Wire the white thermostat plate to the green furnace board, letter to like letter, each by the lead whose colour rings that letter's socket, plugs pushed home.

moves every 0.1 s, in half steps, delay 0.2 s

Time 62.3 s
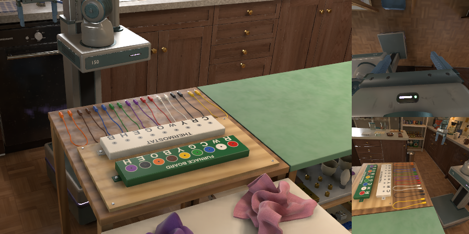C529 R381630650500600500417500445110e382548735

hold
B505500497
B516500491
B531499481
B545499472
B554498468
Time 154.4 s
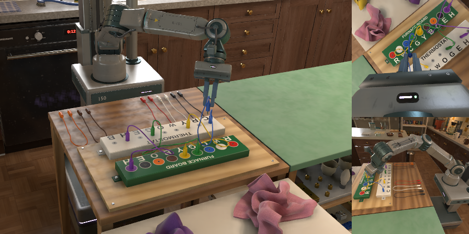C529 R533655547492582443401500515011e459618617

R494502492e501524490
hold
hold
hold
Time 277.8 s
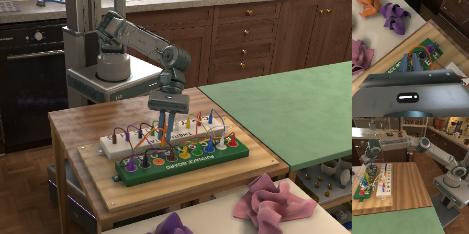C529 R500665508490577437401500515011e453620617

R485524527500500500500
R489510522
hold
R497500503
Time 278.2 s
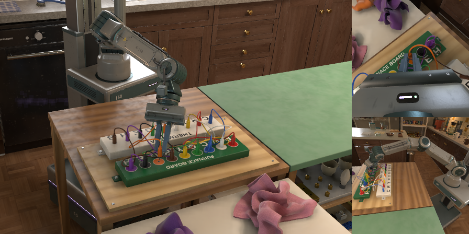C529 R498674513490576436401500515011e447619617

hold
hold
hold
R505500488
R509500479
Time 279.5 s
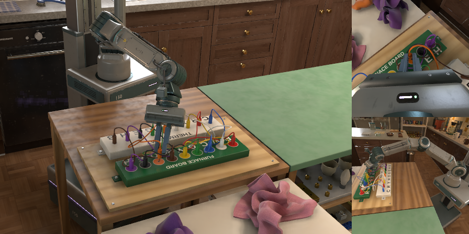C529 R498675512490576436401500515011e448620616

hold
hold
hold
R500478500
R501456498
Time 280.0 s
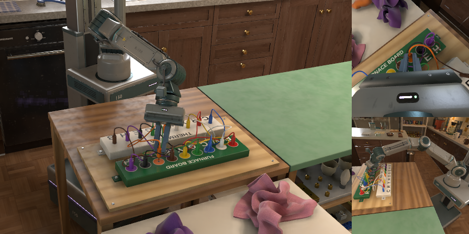C529 R498675513490577437401500515011e447619617

R501444498
R501446498
R501452498
R499464502
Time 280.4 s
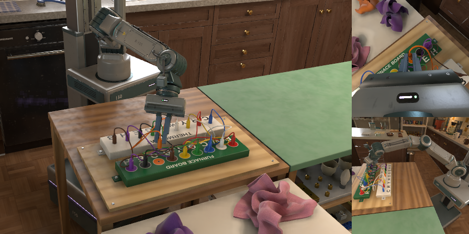C529 R498666513490577437401500515011e448617618

R494488513
R488508524
R491530521
R497546510
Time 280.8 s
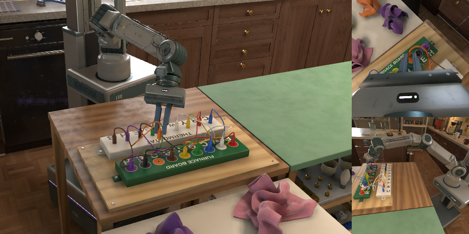C529 R496661515490576436401500515011e446613620

R500554500
R502550494
R507536485
R511522481
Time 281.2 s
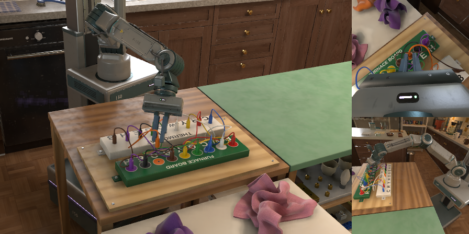C529 R496670516490577437401500515011e444614619

R507508485
hold
hold
hold
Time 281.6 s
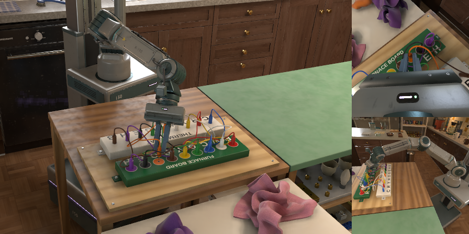C529 R498674513490577437401500515011e447619617

hold
R500502500
R500504500
R498508499
R498510499
R500512500
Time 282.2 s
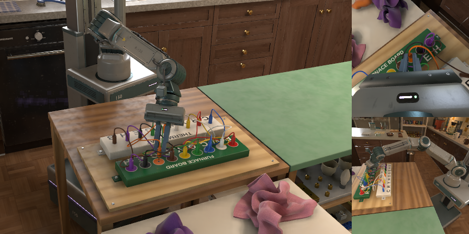C529 R498675513490577436401500515011e447619617

R500512500
R500512500
R500514500
R500516500
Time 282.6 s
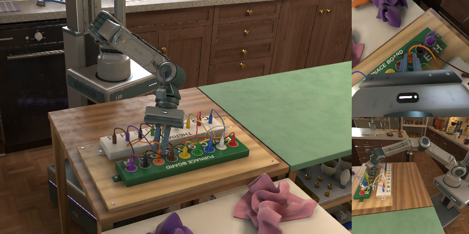C529 R497677513490576436401500515011e446620616

R500516500
R500518500
R500522500
R500524500
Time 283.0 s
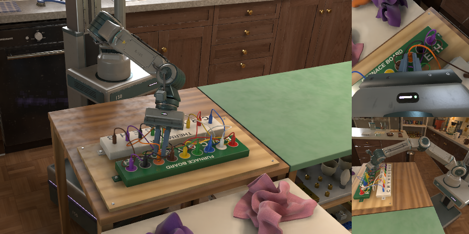C529 R497678513490576436401500515011e446620616

R500526500
R500528500
R500532500
R501504498503500500500
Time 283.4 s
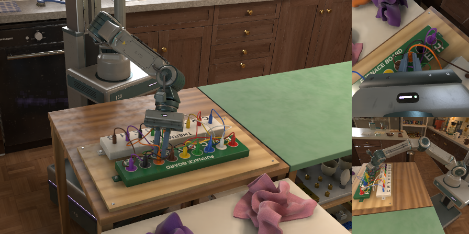C529 R497679513490575435401501515011e446621616

hold
hold
hold
hold
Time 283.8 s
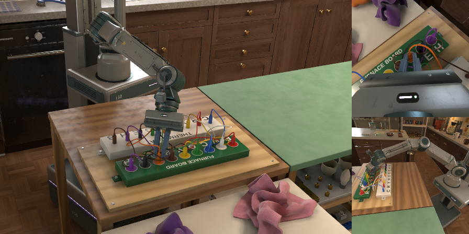C529 R497679513490576435401500515011e446621616

hold
R500498500503500500500
R500496500
R500494500
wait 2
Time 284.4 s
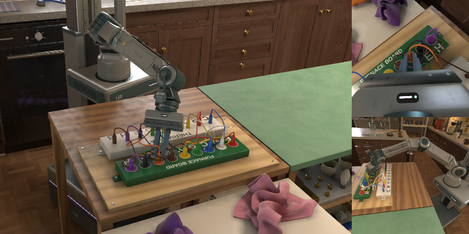C529 R497679513490577436401500515011e446621616

R500500500
hold
hold
hold
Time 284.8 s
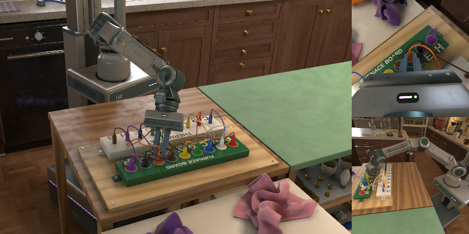C529 R497679513490577436401500515011e446621616

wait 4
R500500500500500500511
hold
hold
hold
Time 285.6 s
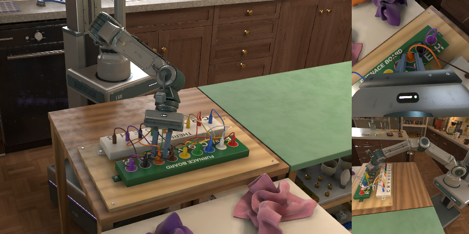C529 R497679513490576436401500515022e446621616

R502496504
R503480515
R504460529
R507442545
R508432553502496501500
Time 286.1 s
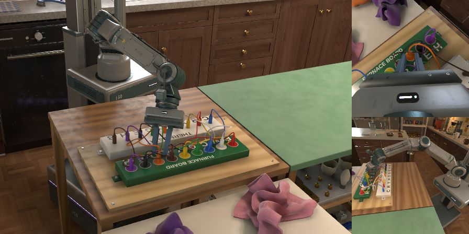C529 R498676515490576436401500515022e446619617

R508428553506482502500
R505428551510470500500
R500426547513462500500
R500424544513458500500
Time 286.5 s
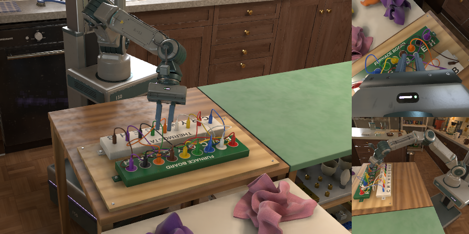C529 R500662526495578437400499506022e441608623

R500424541512458502500
R499426538512462502500
R500432534512466502500
R500444528510470500500
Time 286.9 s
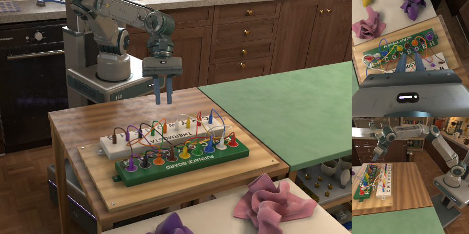C529 R499645536512583445403498477022e431602629

R499458520507476501500
R499472514504484501500
R501486508503492500500
hold
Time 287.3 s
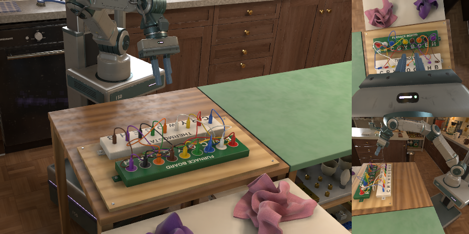C529 R499634542522586454410499456022e427600630

hold
hold
hold
hold
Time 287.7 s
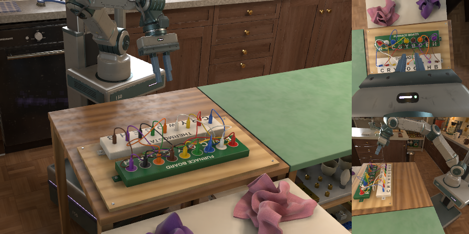C529 R499633542522587455410500455022e427601630

hold
hold
hold
hold
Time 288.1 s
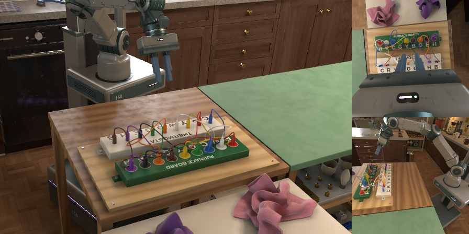C529 R499633542522587455410500456022e427601630

hold
hold
hold
hold
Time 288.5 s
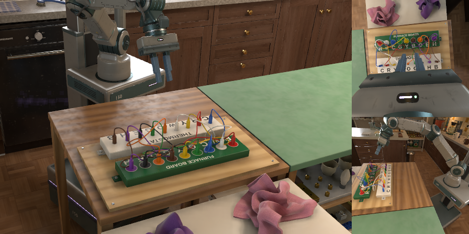C529 R499633542522587455410500456022e427601630

done
